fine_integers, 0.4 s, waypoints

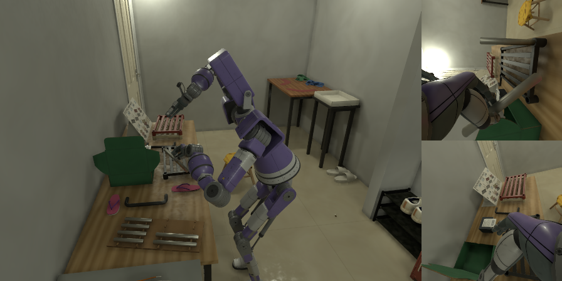R 477 -238 422, 74 26 -62, 4 -94 -35, 96, tips 15 -12 123, 21 106 124, 4 106 125, -13 107 122. L 451 -102 205, 75 -29 -59, 29 95 -10, 14, tips 16 -32 124, 22 -61 125, 4 -60 125, -12 -59 122. Base. Camera 407 1249 955, -11 -89 -43, -99 13 -1
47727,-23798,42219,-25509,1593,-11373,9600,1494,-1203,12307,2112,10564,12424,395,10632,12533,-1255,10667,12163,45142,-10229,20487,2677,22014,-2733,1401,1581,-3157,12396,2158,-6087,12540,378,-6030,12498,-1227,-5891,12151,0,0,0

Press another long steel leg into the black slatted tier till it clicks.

47721,-23802,42219,-25499,1586,-11373,9600,1492,-1200,12307,2112,10562,12425,393,10631,12533,-1256,10666,12164,47429,-16554,20714,2732,18772,-2896,0,1525,-5765,11393,2047,-4577,11977,462,-5272,12191,-1180,-5537,12041,2,2,0
